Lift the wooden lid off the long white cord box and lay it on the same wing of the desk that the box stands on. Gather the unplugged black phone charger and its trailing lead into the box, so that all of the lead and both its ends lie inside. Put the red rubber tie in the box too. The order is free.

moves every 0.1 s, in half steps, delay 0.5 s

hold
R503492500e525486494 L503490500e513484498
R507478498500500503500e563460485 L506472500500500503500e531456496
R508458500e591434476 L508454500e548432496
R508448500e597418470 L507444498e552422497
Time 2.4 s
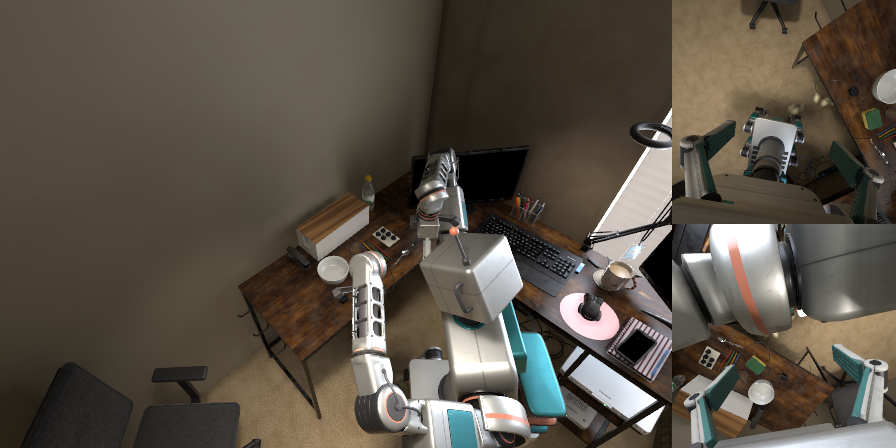C546 R559757461500600500493500400144e584720536 L508768404500600500506500600144e511724322

R500452500e580420471 L500452500e542432499
R490470502500500497500e554438474 L490474502500500497500e524456501
R487486502e532462481 L489494500e510480501
hold
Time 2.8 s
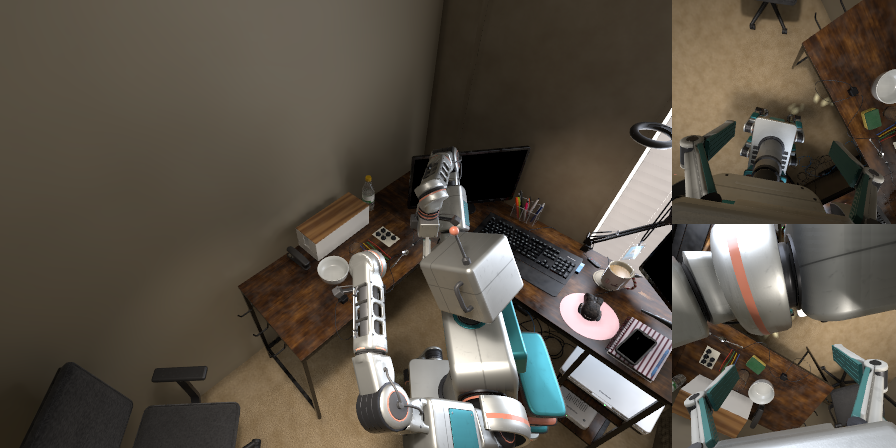C546 R559756461500600500493500400144e587719535 L508766404500600500506500600144e513722322

hold
L500498500
hold
hold
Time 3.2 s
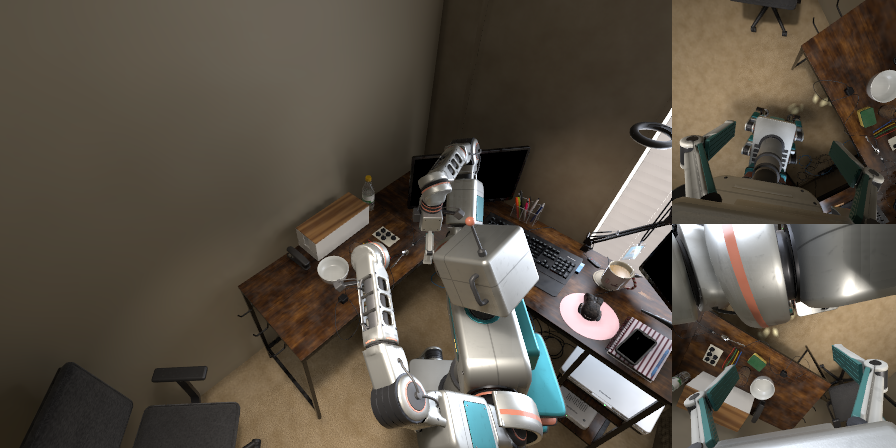C546 R559749461500600500493500400144e600707531 L509759404499600500506500600144e520711322

R493494499493506502500
R483486501486514500500
R469474501470526500500
R455466504459536500500
R446458505450542500500
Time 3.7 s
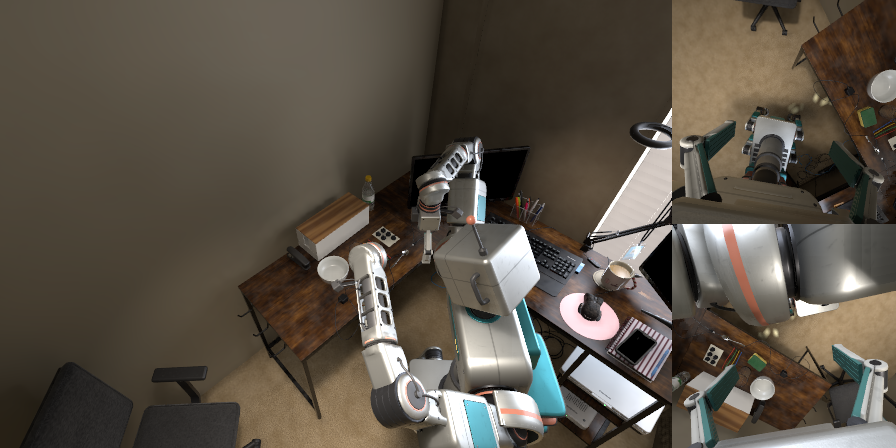C546 R559748461500600500493500400144e602705530 L508759404500600500506500600144e520710322

R442454506445546500500
R438452508442548500500
R435452511442548500500
R433454516442548498500
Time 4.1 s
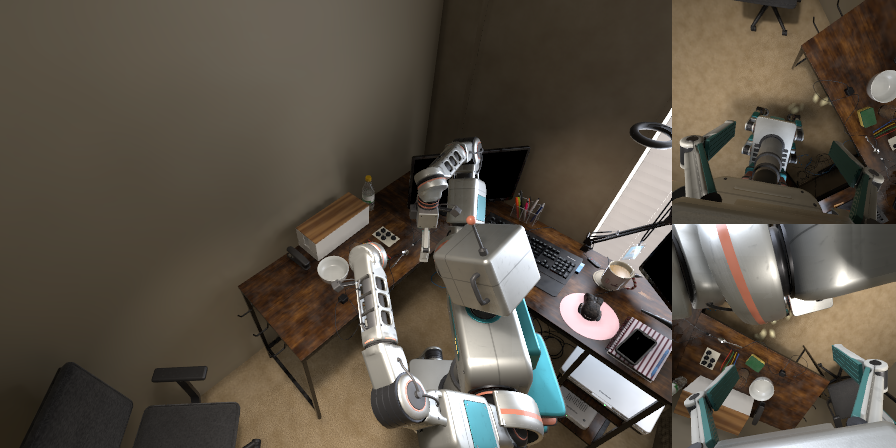C546 R557747461500600494487494401144e602706532 L508759403500600500506500600144e520710322

R431454521442548498500
R429456526440546496500
R426458532440546496500
R422462539440544496500
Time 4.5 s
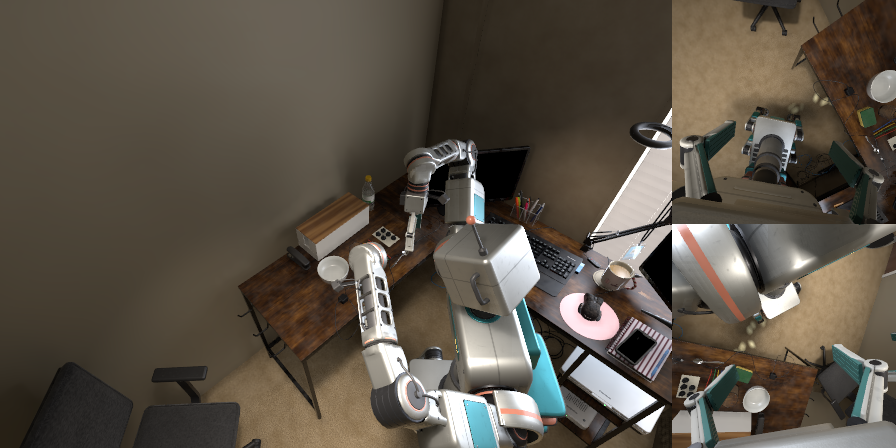C546 R548740462495594467465468412144e601716540 L508759404500600500506500600144e520710322

R421464544439544495500
R418466549439544495500
R417468554438542493500
R416470561438542493500
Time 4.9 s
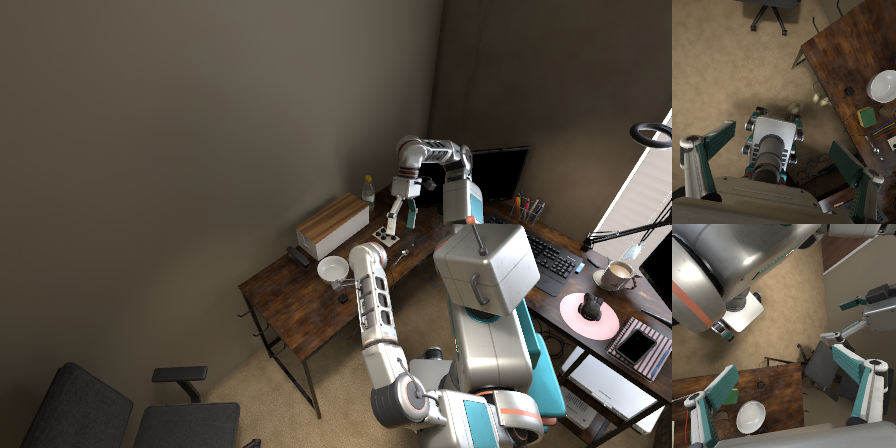C546 R538733464485580442445445437144e601728548 L508759404500600500506500600144e520710322

R414474565438540493500
R413480572436540492500
R413484578436540492500
R413490583436538492500
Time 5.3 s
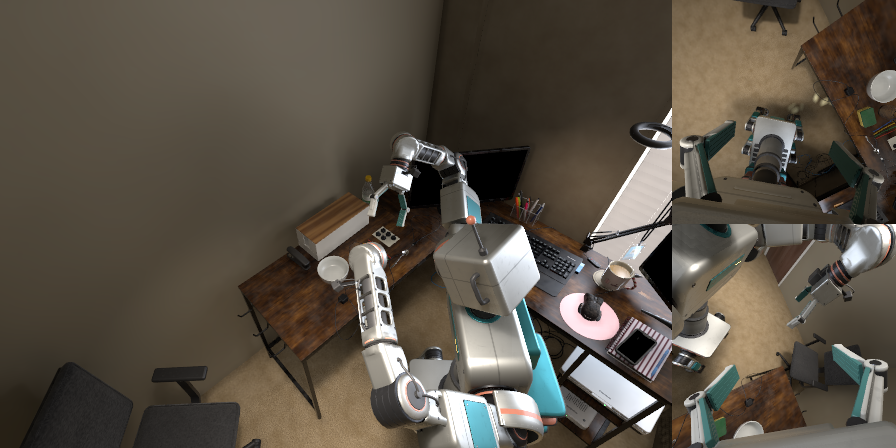C546 R525727471471559425432432472144e600742554 L508759404500600500506500600144e520710322

R414494586436538492500
R414500592435536494500
R415504596433536492500e495612490
R415512602432534494500e497600486
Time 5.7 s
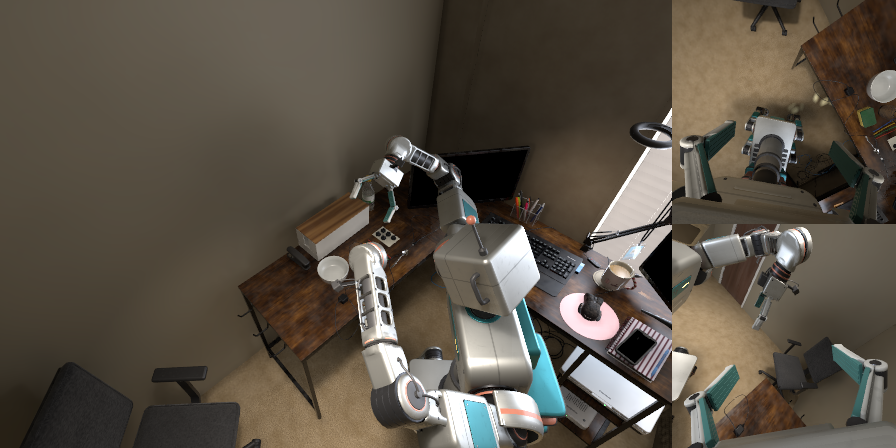C546 R512723480455534417428432511144e598759558 L508759404500600500506500600144e520710322

R414516606433534495500
R416522607433534495500
R417530609433534495500
R420538609432534496500
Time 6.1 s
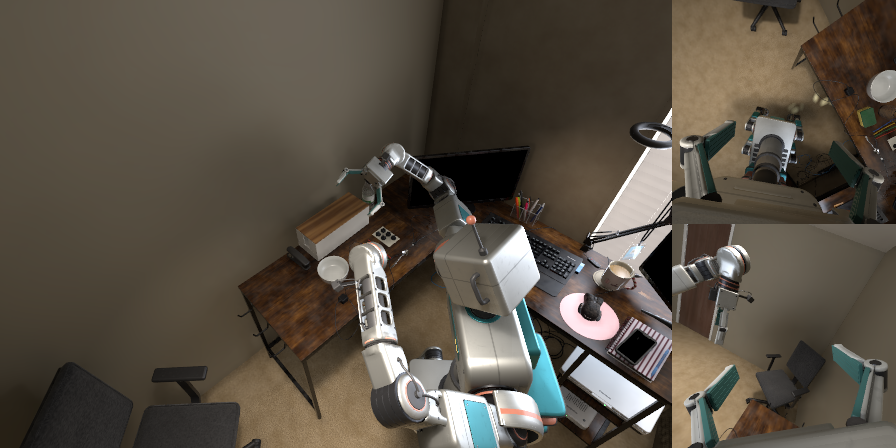C546 R499722493440508421431445547144e596777559 L508759404500600500506500600144e520710322

R421546610431534498500
R423554609431534498500
R424562607432532499500
R427570607432532499500
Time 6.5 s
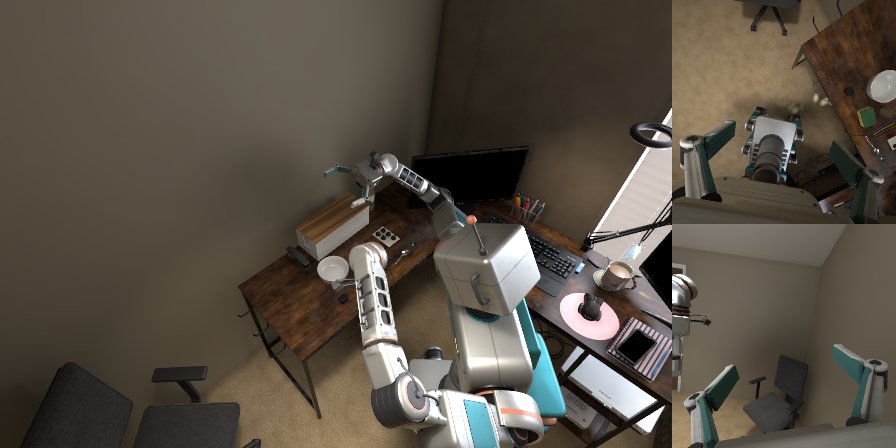C546 R486724509426484434440469574144e595792557 L508759404500600500506500600144e520710322

R430578607431532501500
R431586605431534501500
R434594603432534502500
R438600598434536504500
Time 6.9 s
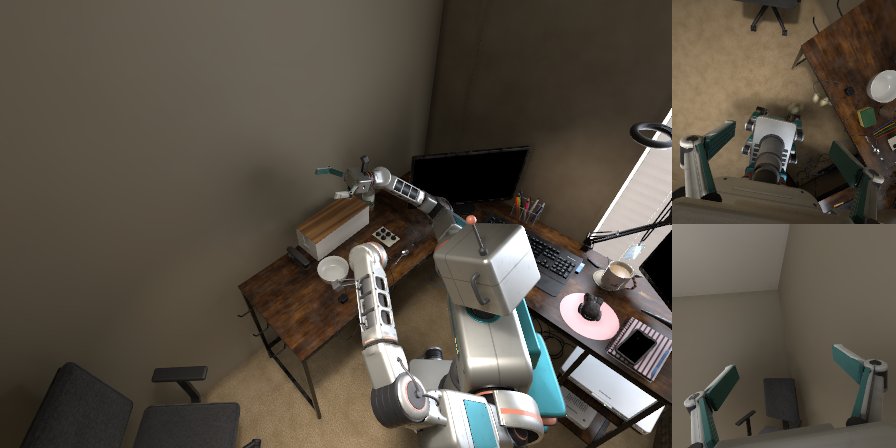C546 R473730525416466457454501589144e596803553 L508759404500600500506500600144e520710322

R439606594434536504500
R440612584434538504500
R443616575434538504500
R445622561436540503500
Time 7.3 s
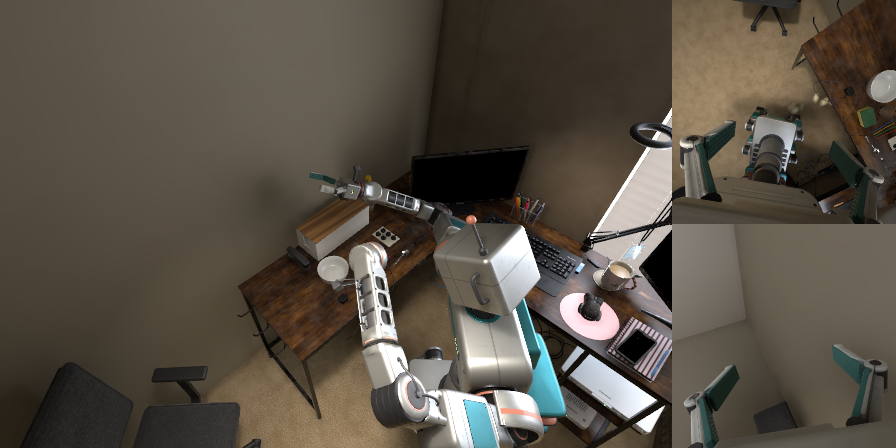C546 R462741542412455486469534589144e595808551 L508759404500600500506500600144e520710322

R448626550438542505500
R452632534439544506500
R455634521439546506500
R461634507441548508500
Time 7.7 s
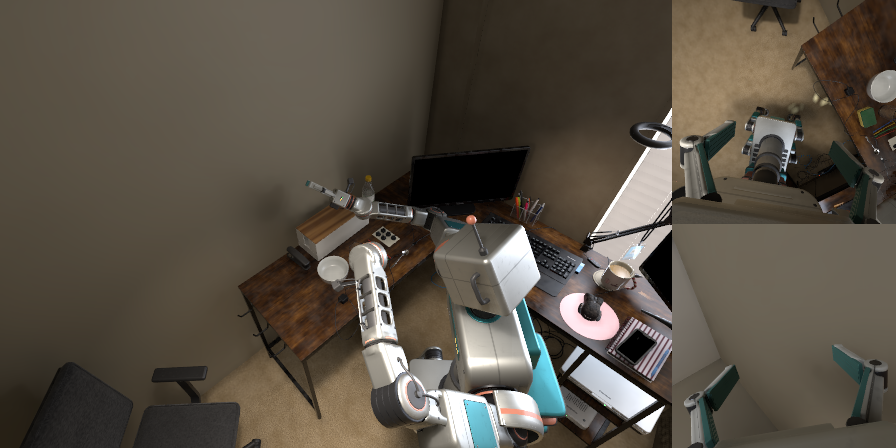C546 R452756557413454519483563576144e589813549 L508759404500600500506500600144e520710322

R466630493445550509488
R472620474448554509500
R477608454454558509460
R485588428459564508460
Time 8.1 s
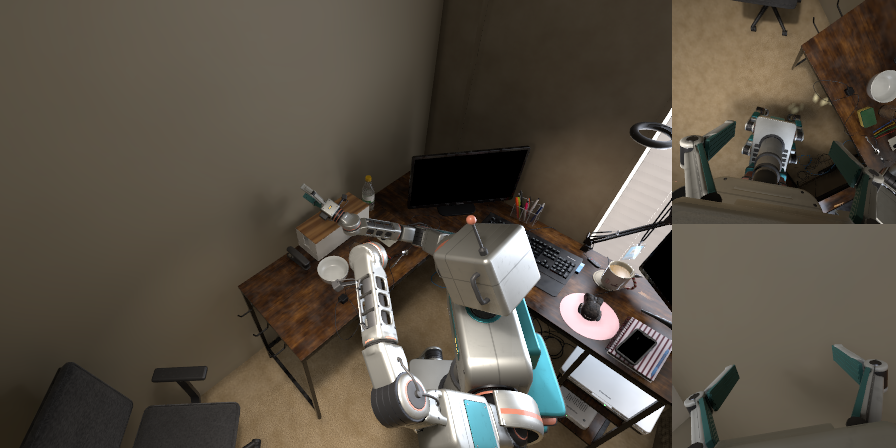C546 R444777567424465555495587549144e570832530 L508759404500600500506500600144e520710322

R493566403468568508460
R502542375476572508460
R508524360485572505460
R514526365489568503483
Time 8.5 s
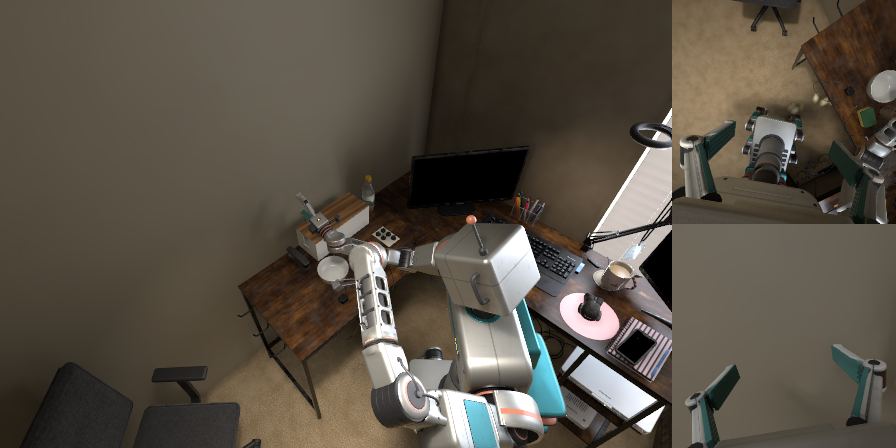C546 R439795567441479578500597526136e556840511 L508759404500600500506500600144e520710322

R516538383493560502500
R515558426496544502500
R509576470497528500500
R507588510
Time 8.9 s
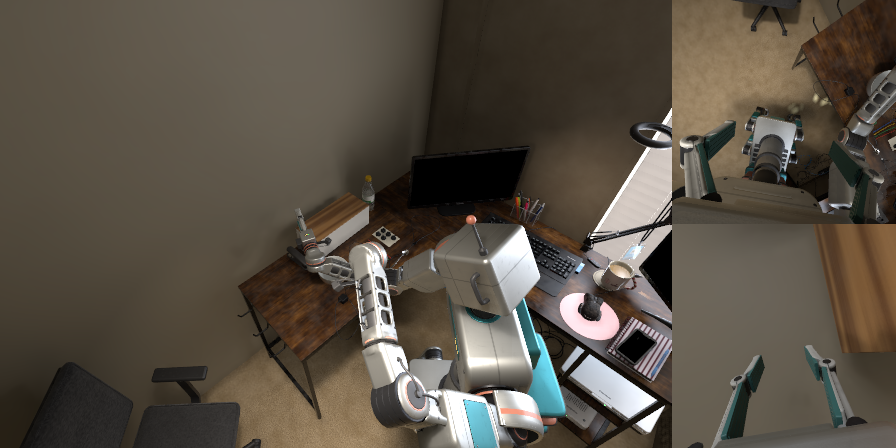C546 R437808556471495596500600506057e536837483 L508759404500600500506500600144e520710322

R507592531500508500500
R507582537
R504564531
R502542521
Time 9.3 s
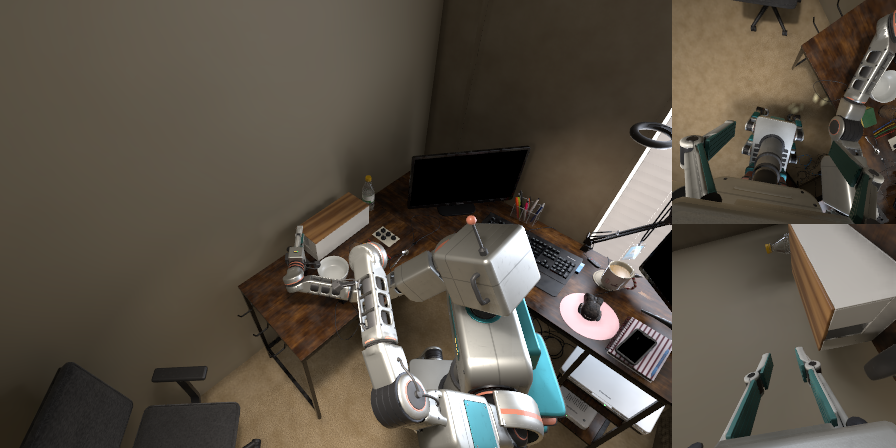C546 R440814538504500600500600500040e520821465 L508759403500600500506500600144e520710322

hold
hold
hold
hold
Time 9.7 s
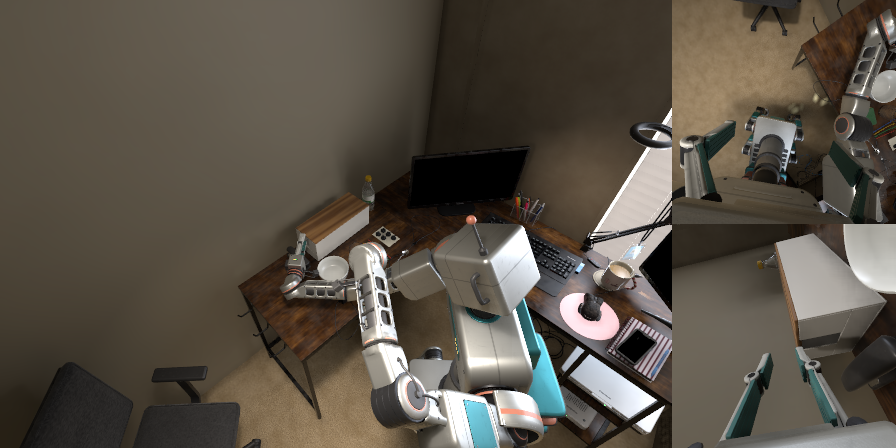C546 R441827540511499599500600501040e516814467 L508759404500600500506500600144e520710322

hold
R499504510
R499506521499498499500
R501508540
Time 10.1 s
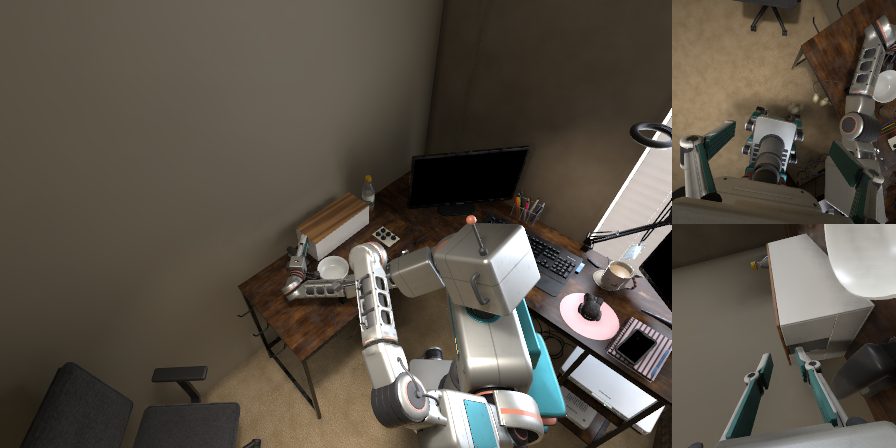C546 R441832543512499599499600501040e515811470 L508759404500600500506500600144e520710322

R503508552
R503504561
R505502565
R505500559
R504502551
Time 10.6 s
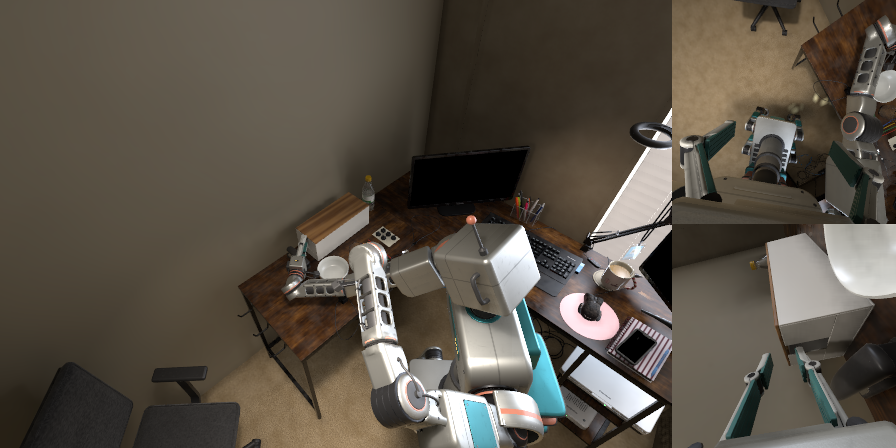C546 R441832544511500599499600500040e514811471 L508759404500600500506500600144e520710322

R502500532
hold
hold
R500500503500500500460
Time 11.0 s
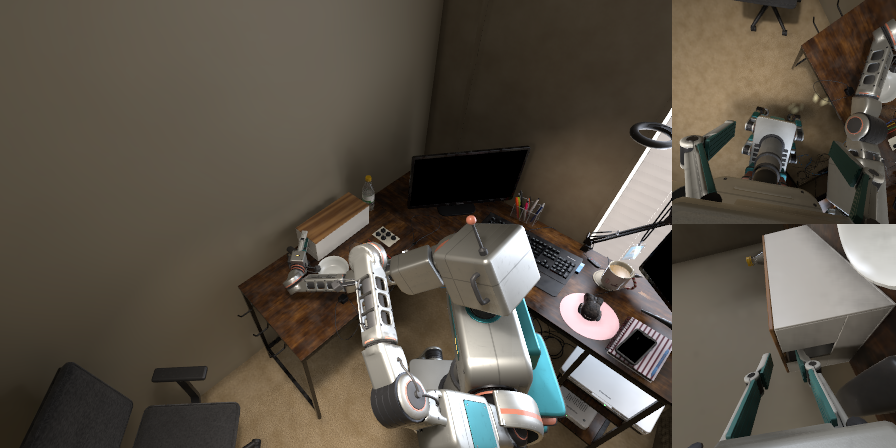C546 R441833552511500599500600500040e515811476 L508759404500600500506500600144e520710322

hold
hold
hold
hold
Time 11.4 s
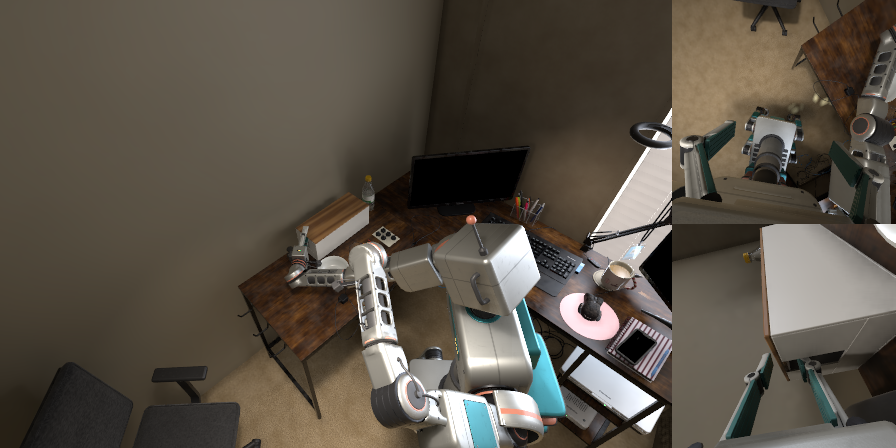C546 R442833559511500599500600500040e515810479 L508759404500600500506500600144e520710322

hold
hold
hold
R500488500
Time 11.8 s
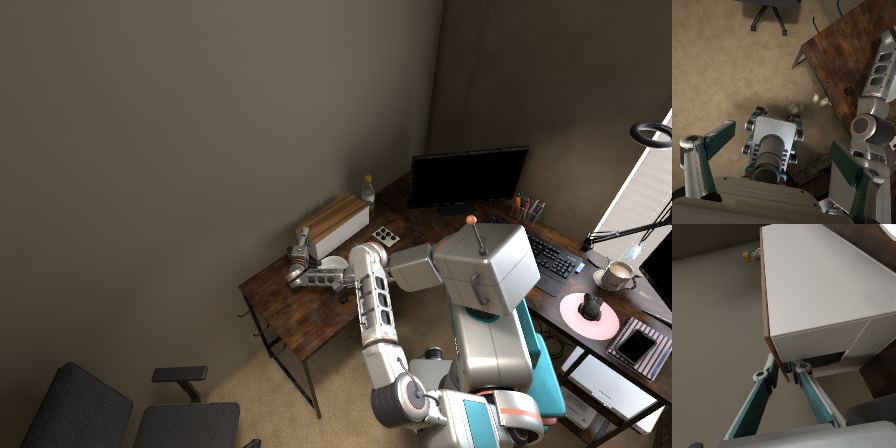C546 R442833559511500599500600500010e515810479 L508759404500600500506500600144e520710322

R500474497
R501450490501498499500
R502434474503492497500
R507442440506484497500
R513460405508474494500
R517478376511468494500
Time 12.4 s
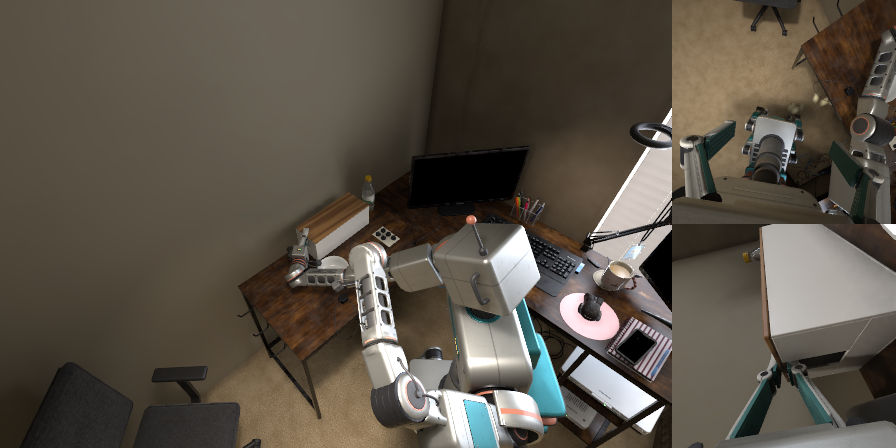C546 R442833559511501599500600499010e515810479 L508759404500600500506500600144e520710322

R518486361512462493500
R519490354513460495500
R519490351511458494500
R519490354508456497500e602576467
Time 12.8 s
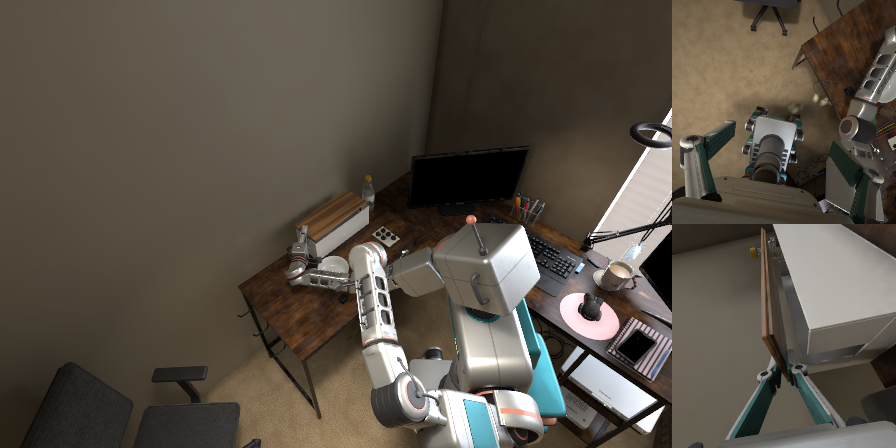C546 R442825554505501600500600499010e520820475 L508759404500600500506500600144e520710322

R518488358506454497500e600566478
R518488364503452497500
R517486371500450497500
R516484381499450499500
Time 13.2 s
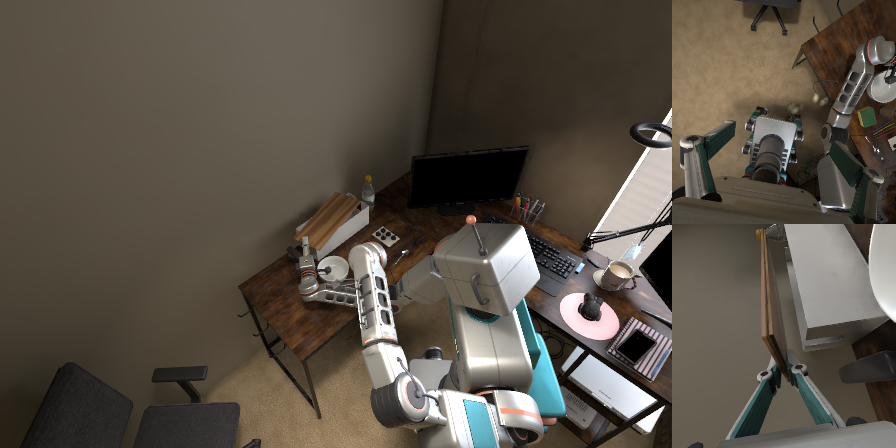C546 R444823533485496599503600504010e535839465 L508759404500600500506500600144e520710322

R515482391494450500500
R512484399492452500500
R513486405490452502500
R510490408489452500500e556520522
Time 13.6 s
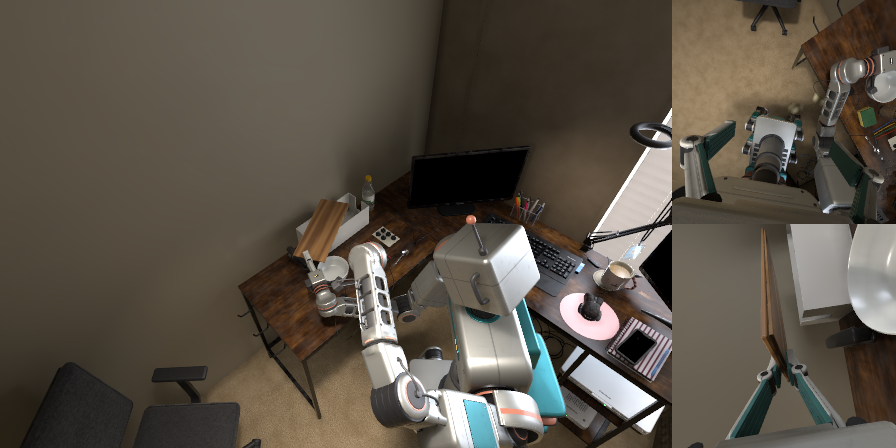C546 R447821511460495591503600507010e551850460 L508759404500600500506500600144e520710322

R507496411489452500500e552518529
R501506411490450499500
R496516411489450498500
R490530414489452498500
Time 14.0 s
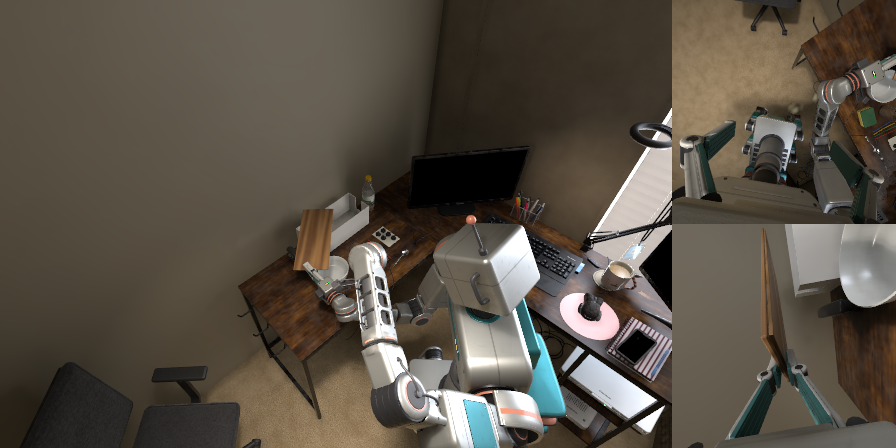C546 R449819494437499577502600503010e564856460 L508759404500600500506500600144e520710322

R485542414487452496500
R478558419486452495500
R473570420487452493500
R471578426487456493500
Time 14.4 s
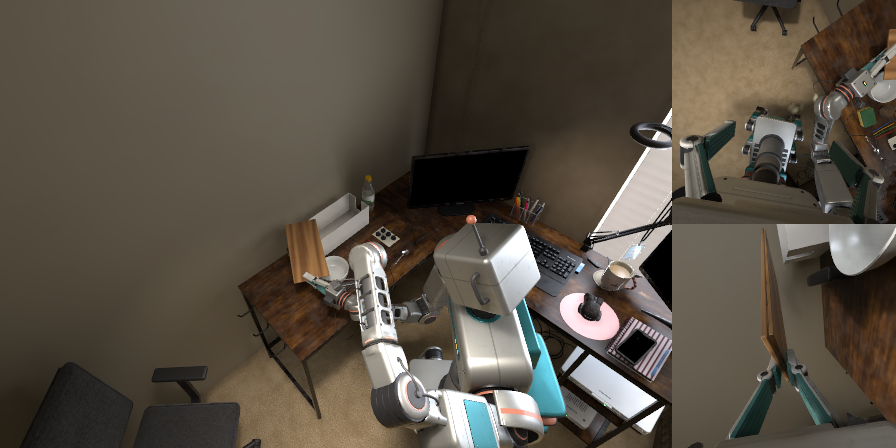C546 R450819480418504558503600496010e572859463 L508759404500600500506500600144e520710322

R472580433490460493500
R479576450491470495500
R486570468496480496500
R492560482
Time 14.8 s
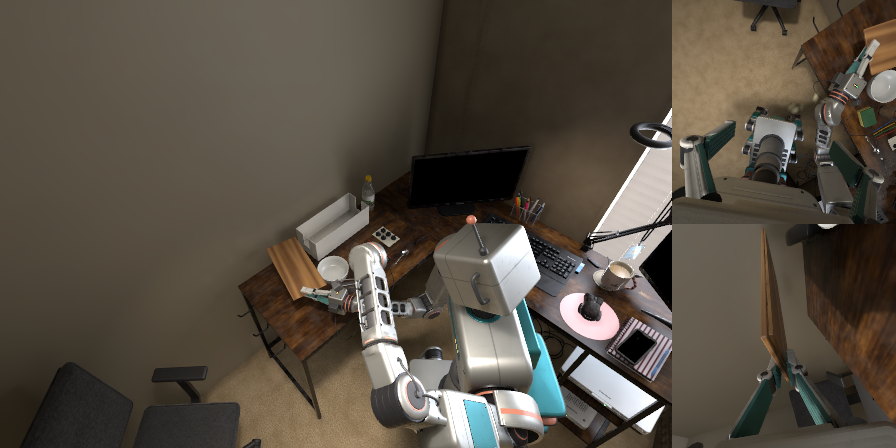C546 R447826467406510534507599489010e577860469 L508759404500600500506500600144e520710322

R498550490500494500500
R498532496
R500518500501500501535
hold
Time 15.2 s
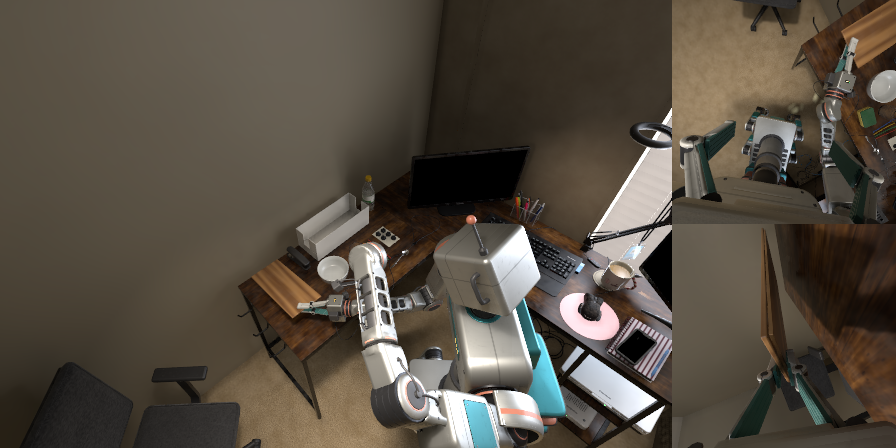C546 R443838457402516513514598485010e579860479 L508759404500600500506500600144e520710322

R500504500
hold
R500500500499500499500
R501504501500498494500
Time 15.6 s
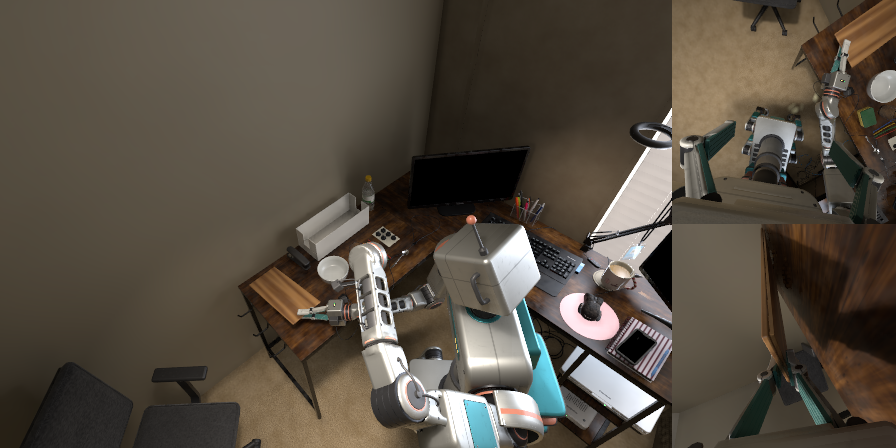C546 R443845455402516509514598485010e581860481 L508759404500600500506500600144e520710322

R503506500502498486500
R507514498505498474500
R510520495506498464500
R512524493504496457500
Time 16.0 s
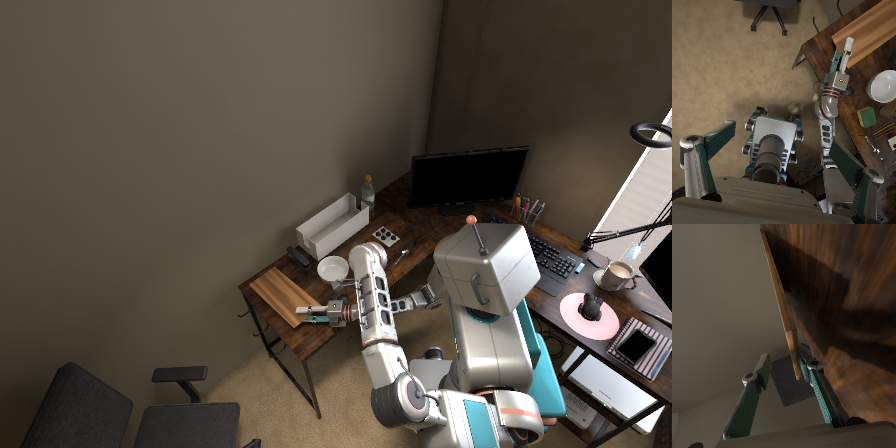C546 R443846455402516510514598485045e581860481 L508759404500600500506500600144e520710322

R512526493506496453500
R515526492507494452500e448490476
R517524491507494452500
R522522491507494457500
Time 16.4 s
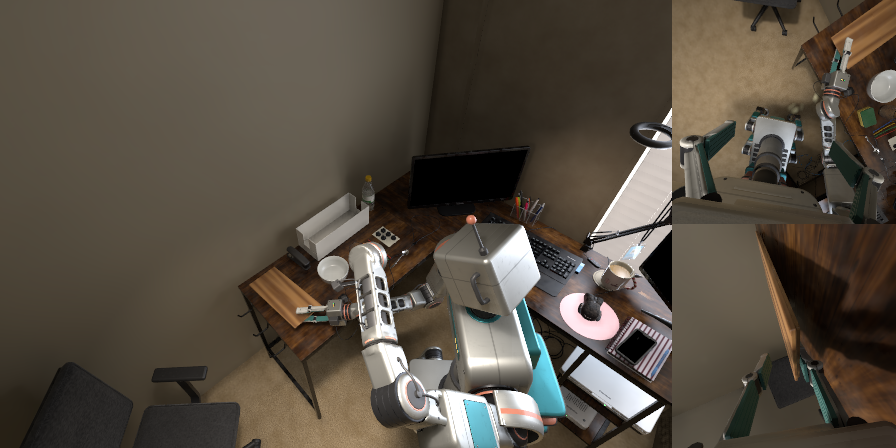C546 R443848455403524509522597487045e580860482 L508759404500600500506500600144e520710322

R529518492504496463500
R538512492
R544506494
R544502497501500493500
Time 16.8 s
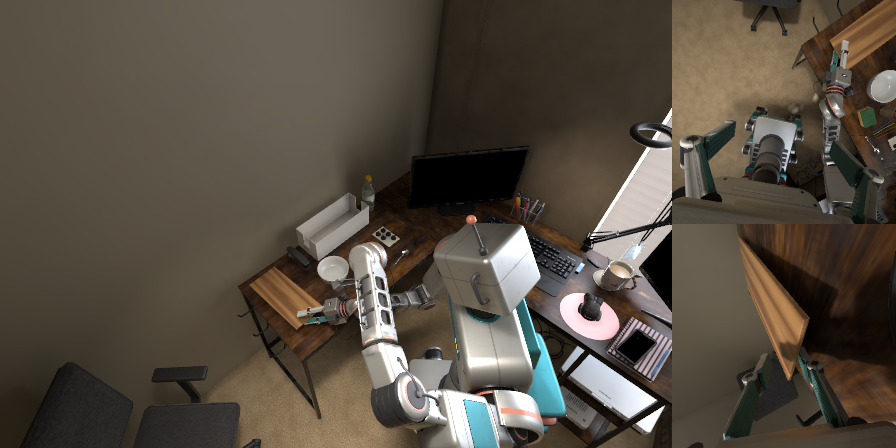C546 R445852454411546509545589490045e574859479 L508759404500600500506500600144e520710322

R538500497
R527500498
R516502498500500500500
hold
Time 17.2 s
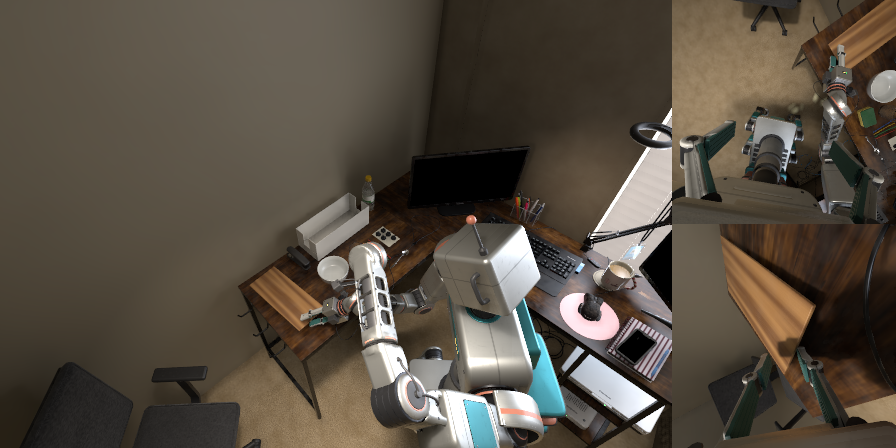C546 R450854453421561508560580493045e569858474 L508759404500600500506500600144e520710322

hold
hold
R503488500
R506474503
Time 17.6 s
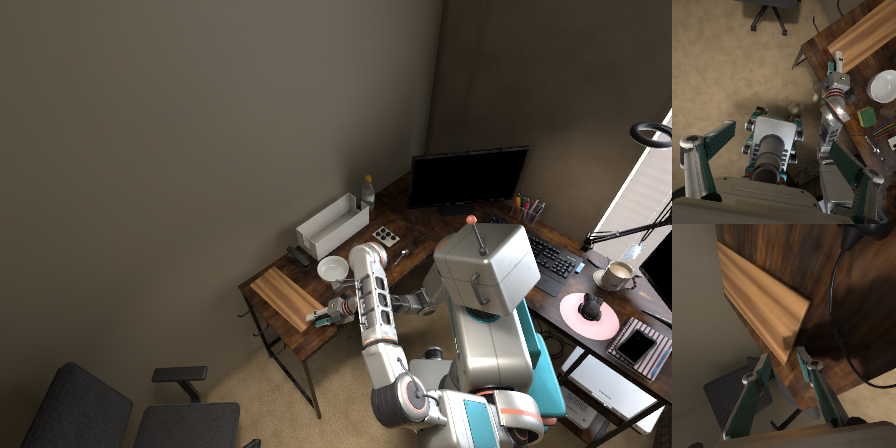C546 R455855453422562508562578493045e573859472 L508759404500600500506500600144e520710322

R513446509501496501500
R521424522502492504500
R530416553505482510500
R537420584508472515500
R543432609509466517500
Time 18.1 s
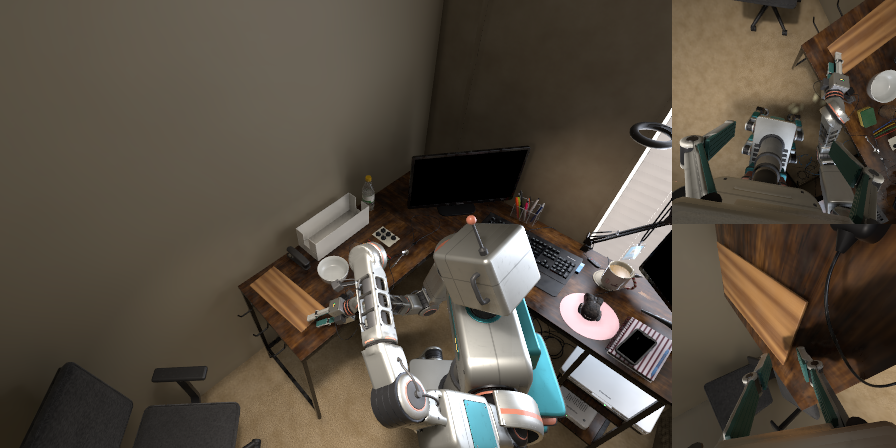C546 R456854453422562508562579493045e574859472 L508759404500600500506500600144e520710322

R549440620509462517500
R558450623510462510500
R566458622511464500497e569444675
R573468621511466488500e563428666
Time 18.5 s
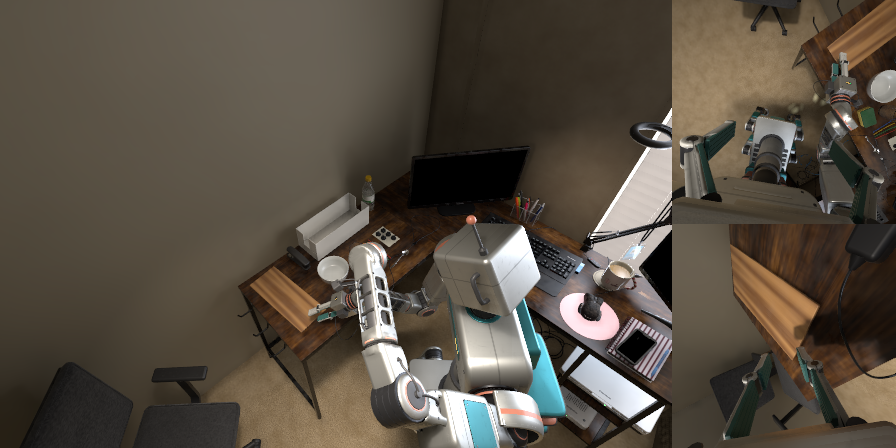C546 R459845455420560506560580496045e572859473 L508759403500600500506500600144e520710322

R580476619511468480489e560414658
R586484619510472471500e560400652
R590488617512474464493e558388642
R594492616513476460500e556378630
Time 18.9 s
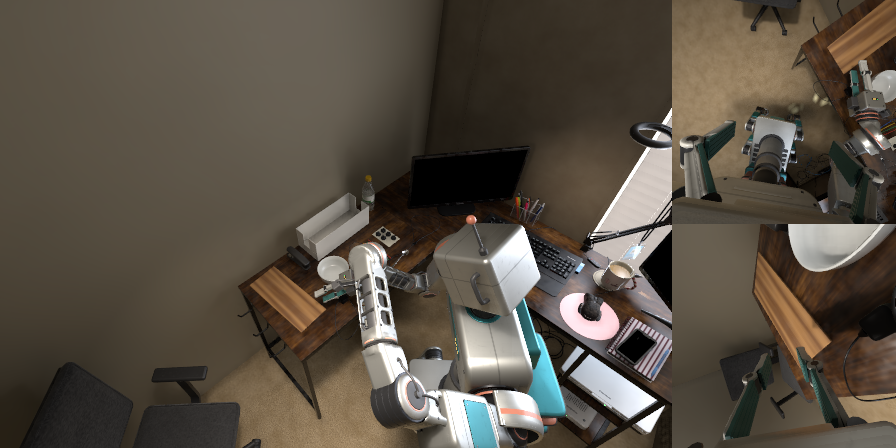C546 R466835473416554493553584511045e581856497 L508759403500600500506500600144e520710322

R596494614513478457494e555374614
R598498614513478454500e551372600
R598500614513480451494e545374586
R600502616514480450500e538376574
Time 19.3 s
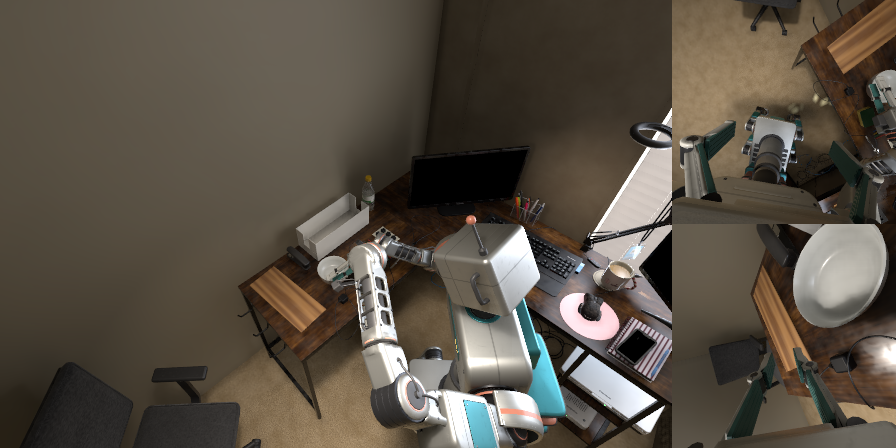C546 R477831492423561483556579525034e591845522 L508759404500600500506500600144e520710322

R601502614515482449500e530380561
R603502616515482449500e526386552
R603502616515482446500e520394543
R604504617515482446500
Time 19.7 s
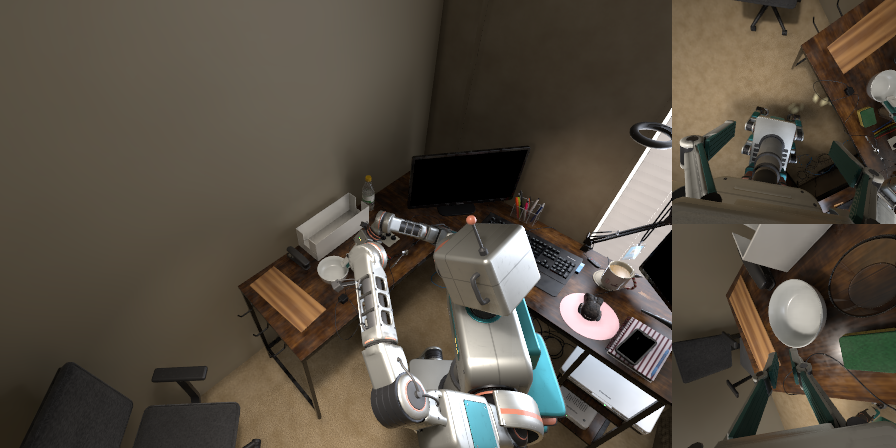C546 R492830509439577479567564538020e600827540 L508759404500600500506500600144e520710322

R603508616515482446500
R598522611515482449500
R591540602514484453500
R570568580512488464500
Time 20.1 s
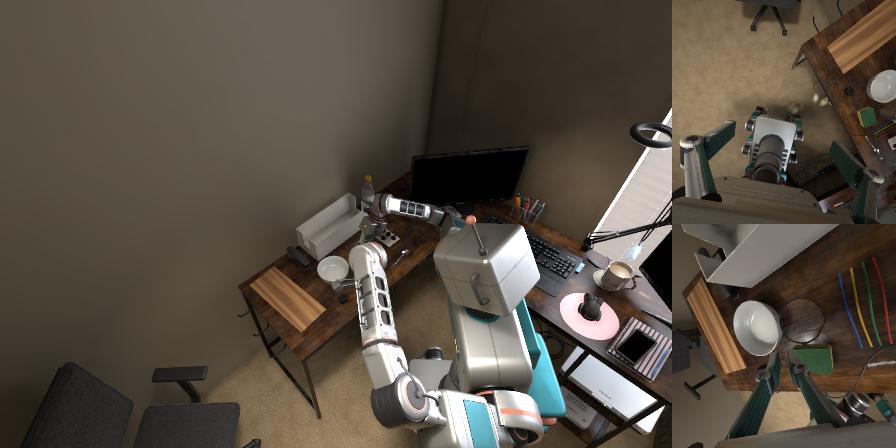C546 R507830527463591480576542549014e606809550 L508759404500600500506500600144e520710322

R551592556508494474500
R529608533
R516610515503498491500
R506592505
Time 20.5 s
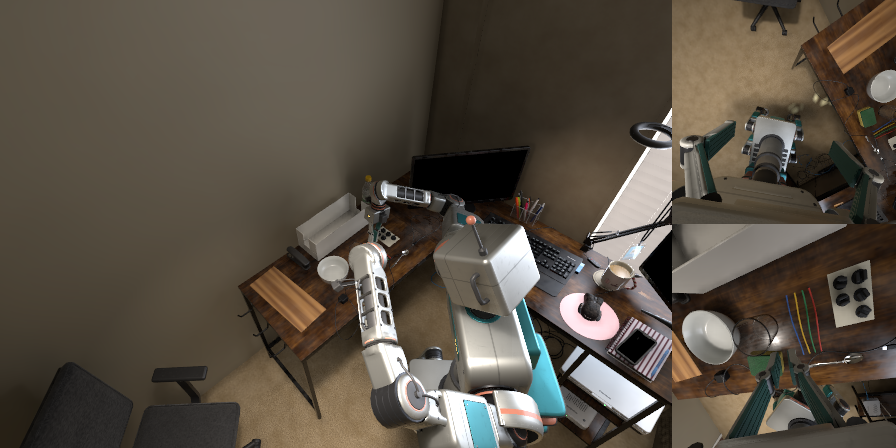C546 R523831544490598485579517559014e608796555 L508759404500600500506500600144e520710322

R503568500e502548483
R500540500
hold
R500508500
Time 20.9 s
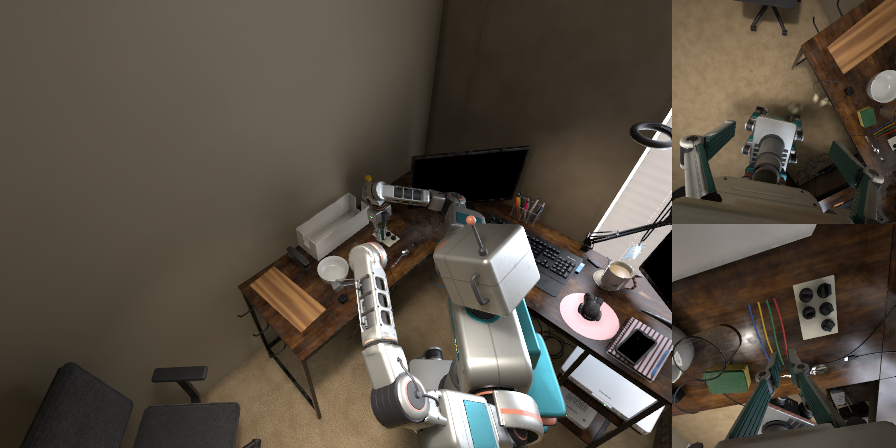C546 R532842554507599489577502564014e610796555 L508759404500600500506500600144e520710322

hold
hold
hold
R501510499501504501500
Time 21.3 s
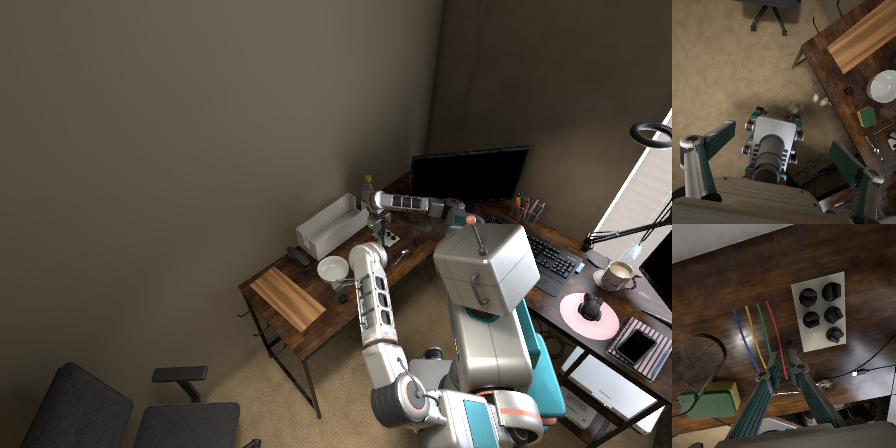C546 R533855555509599490577500564014e610803552 L508759404500600500506500600144e520710322

R503518494501508501500
R503526494501508501500
R501528496500508500500
R500526497500504500500
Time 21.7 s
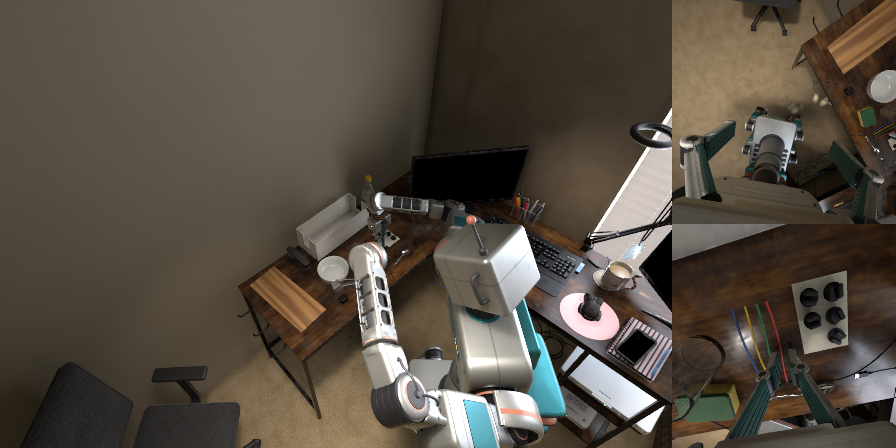C546 R533856555509599490577500564014e610804552 L508759404500600500506500600144e520710322

R500522497
R500516500
R500512500500500500493
R500512500500500500493
